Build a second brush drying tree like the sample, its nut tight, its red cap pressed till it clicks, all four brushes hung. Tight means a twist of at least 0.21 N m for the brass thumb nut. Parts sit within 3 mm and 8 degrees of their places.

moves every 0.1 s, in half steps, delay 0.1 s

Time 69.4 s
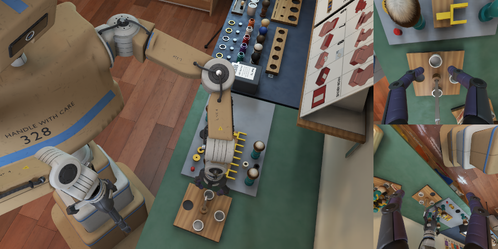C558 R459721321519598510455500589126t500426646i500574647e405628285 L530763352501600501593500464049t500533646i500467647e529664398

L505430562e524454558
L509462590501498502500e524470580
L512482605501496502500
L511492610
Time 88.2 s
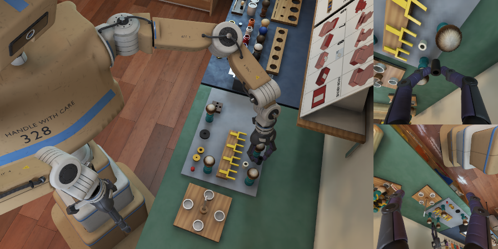C558 R459721321519598510455500589126t500426646i500574647e405628285 L576756379508596473597499526016t500517646i500484646e534658431

L440432456501508502500
L426452446501510502500
L420466440501510502500
L419472439501510502500
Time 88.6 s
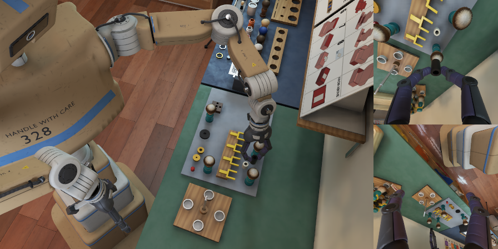C558 R459721321519598510455500589126t500426646i500574647e405628285 L563743369507596473598499520016t500517646i500484646e533652431

L419474439499510503500
L416474438499512503500
L416474438501512502500e498482446
L415474436500510500500e496480443
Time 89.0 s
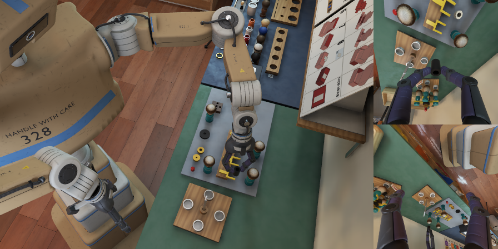C558 R459721321519598510455500589126t500426646i500574647e405628285 L546738355504596473599500512016t500517646i500484646e533649422

L418476441500510500500e493484442
L425476444499510503500
L432480449499508503500
L454498466500506500500
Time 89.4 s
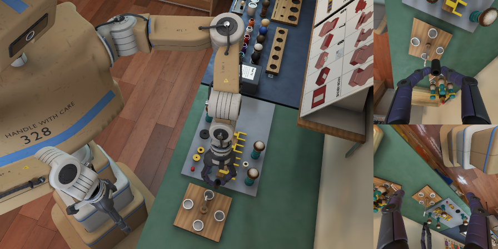C558 R459721321519598510455500589126t500426646i500574647e405628285 L529734342501596472600500505016t500517646i500484646e532646410

L477514487
L491512497
L496504501
hold
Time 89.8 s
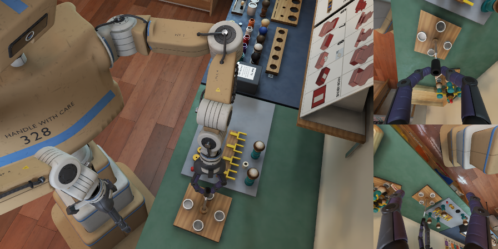C558 R459721321519598510455500589126t500426646i500574647e405628285 L525736339501596473600500503016t500517646i500484646e531647407

hold
hold
hold
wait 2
L497508499
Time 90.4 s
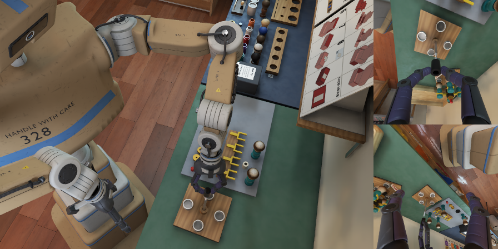C558 R459721321519598510455500589126t500426646i500574647e405628285 L525736339501596473600500503016t500517646i500484646e531647407

L497518499
L497524499
L496524501
L496524501
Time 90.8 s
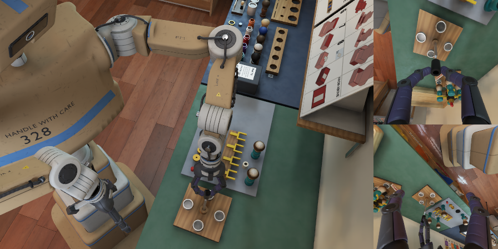C558 R459721321519598510455500589126t500426646i500574647e405628285 L525741338501596473600500503016t500517646i500484646e531650406

L498524501
L498518501
L496512501
L496508501
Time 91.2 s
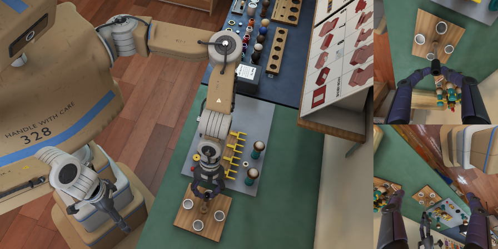C558 R459721321519598510455500589126t500426646i500574647e405628285 L525746338501596473600500503016t500517646i500484646e531653405

L497506502
hold
hold
hold
L497518499
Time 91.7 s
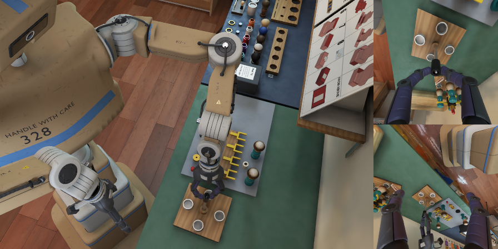C558 R459721321519598510455500589126t500426646i500574647e405628285 L525747338501596473600500503016t500517646i500484646e531654405

L497538499
L497548499
L496552501e495530484
L497552502
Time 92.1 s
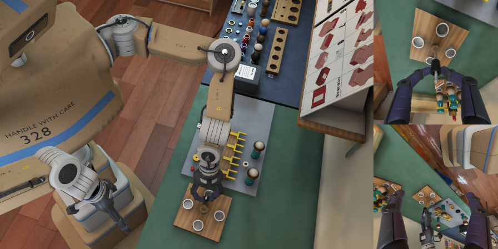C558 R459721321519598510455500589126t500426646i500574647e405628285 L525757338501596473600500503016t500517646i500484646e531660403

L497552502
L497548502
L498540501
L498530501
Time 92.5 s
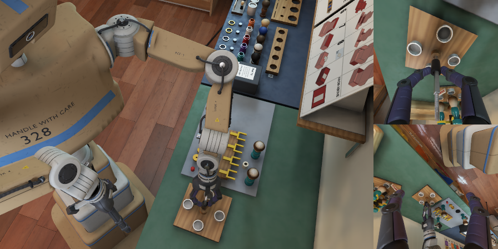C558 R459721321519598510455500589126t500426646i500574647e405628285 L525768338501596473600500503016t500517646i500485646e529668401

L496516501
L496504501
hold
hold
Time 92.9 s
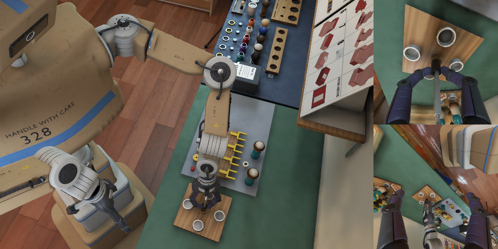C558 R459721321519598510455500589126t500426646i500574647e405628285 L525772338501596473600500503016t500517646i500485646e529669400

hold
L498498501
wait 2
L498496501t500494498i500509497
Lt500498499i500503499
L497494499t500501500i500499500
L497490499t500503500i500497500
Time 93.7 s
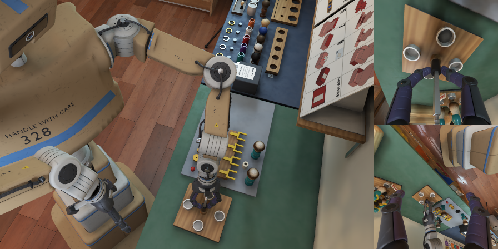C558 R459721321519598510455500589126t500426646i500574647e405628285 L525772338501596473600500503017t500517646i500484646e529669401

L497480499t500505500i500495500
L498466501t500511500i500488500
L497442502t500509500i500490500
L495422511t500505500e510448515
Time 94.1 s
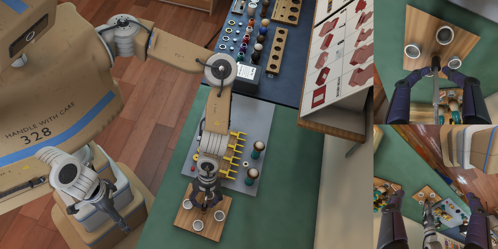C558 R459721321519598510455500589126t500426646i500574647e405628285 L525764338501596472600500503037t500527646i500474647e530665402

L497432545501496502500i500498500
L498456580503492501500
L497478600503490501500
L495494609503490501500
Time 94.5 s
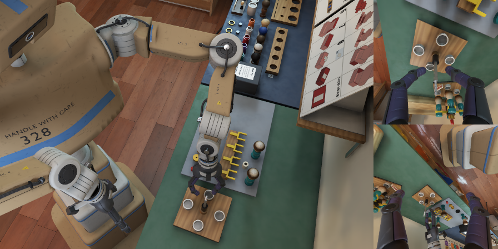C558 R459721321519598510455500589126t500426646i500574647e405628285 L525754350502596473600499507040t500528646i500472647e534657417

L495498609503490501500
L496498606503490501500
L497498608503490501500
L495500609503490501500
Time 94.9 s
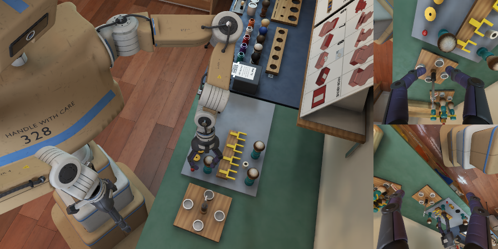C558 R459721321519598510455500589126t500426646i500574647e405628285 L525754377505597474599500516040t500528646i500472647e532658441

L496512606503490501500
L496530596503490501500
L495554573501492502500
L497570545
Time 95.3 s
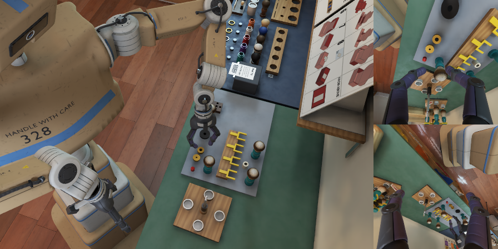C558 R459720321519598510455500589126t500426646i500574647e405628285 L524761398505597476597500523040t500528646i500472647e525661459

L499564524502498499500
L498544508
L497522502
L496504501
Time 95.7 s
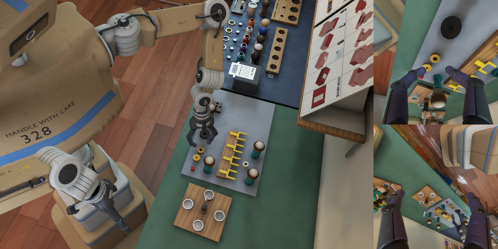C558 R459721321519598510455500589126t500426646i500574647e405628285 L524772401506597477597500524040t500528646i500472647e526665457

hold
hold
hold
hold
hold
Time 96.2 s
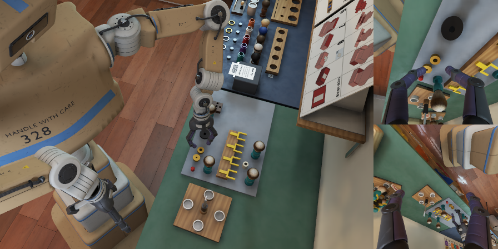C558 R459721321519598510455500589126t500426646i500574647e405628285 L524772401506597477597500524040t500528646i500472647e526665457

L497512499e499514496
L496528498e501526490
L496532498e505522482
L497528499
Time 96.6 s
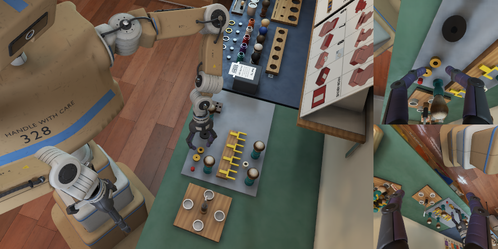C558 R459721321519598510455500589126t500426646i500574647e405628285 L524778400506597477597500524040t500528646i500472647e526669455

L497524499
L496518501
L498508501
hold
